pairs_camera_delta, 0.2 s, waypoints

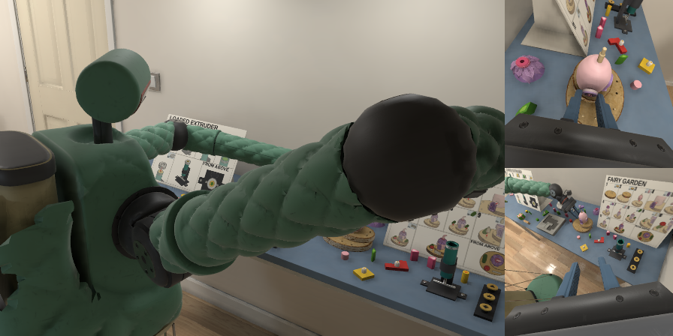R 426 49 1020, -10 39 92, 99 -3 12, 35. L 307 164 1595, 55 82 -15, -60 27 -75, 26. Base. Camera 795, 2 -93 -36

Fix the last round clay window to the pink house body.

R: position x=+0 y=+0 z=+0 | L: position x=+2 y=+1 z=-1 grip=-2
